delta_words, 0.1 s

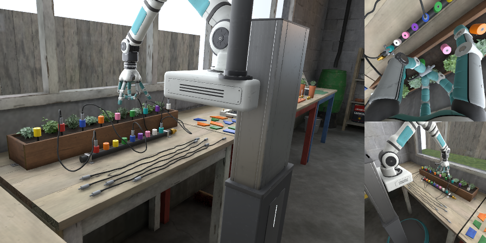R -243 247 1313, 1 100 -1, -79 1 61, 10, tips 0 -13 132, 90 -29 145, 6 10 132, -8 12 132, -100 -32 140. Base. Camera 455, 1 25 97, 100 -5 0

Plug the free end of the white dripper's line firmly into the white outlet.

R left 15 down 34 away 12 tipaway 1 cw 1 close 10t500508495i500500500m497494495r504493495l500500500 B500500500
